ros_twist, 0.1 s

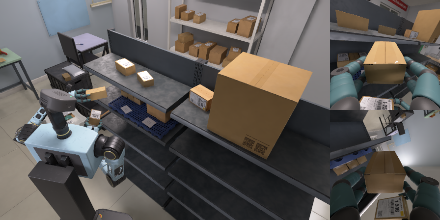R 455 112 95, 95 32 -3, -28 88 38, 72, tips 19 -44 131, 19 44 131, -19 44 131, -19 -44 131. L 513 135 292, 45 -89 -9, -86 -46 21, 72, tips 19 44 131, 19 -44 131, -19 -44 131, -19 44 131. Base. Camera -524 -605 1161, 74 14 -65, 19 -98 1

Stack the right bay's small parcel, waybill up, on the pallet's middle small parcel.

right_twist: {linear: {x: 0.000, y: 0.000, z: 0.000}, angular: {x: 0.00, y: 0.00, z: 0.00}}
right_gripper: {position: 0.057}
right_thumb: {thumb_x: 0.000, thumb_y: 0.000, thumb_z: 0.000}
right_index: {index_x: 0.000, index_y: 0.000, index_z: 0.000}
right_middle: {middle_x: 0.000, middle_y: 0.000, middle_z: 0.000}
right_ring: {ring_x: 0.000, ring_y: 0.000, ring_z: 0.000}
left_twist: {linear: {x: 0.000, y: 0.000, z: 0.000}, angular: {x: 0.00, y: 0.00, z: 0.00}}
left_gripper: {position: 0.057}
left_thumb: {thumb_x: 0.000, thumb_y: 0.000, thumb_z: 0.000}
left_index: {index_x: 0.000, index_y: 0.000, index_z: 0.000}
left_middle: {middle_x: 0.000, middle_y: 0.000, middle_z: 0.000}
left_ring: {ring_x: 0.000, ring_y: 0.000, ring_z: 0.000}
cmd_vel: {linear: {x: 0.109, y: 0.207}, angular: {z: 0.08}}
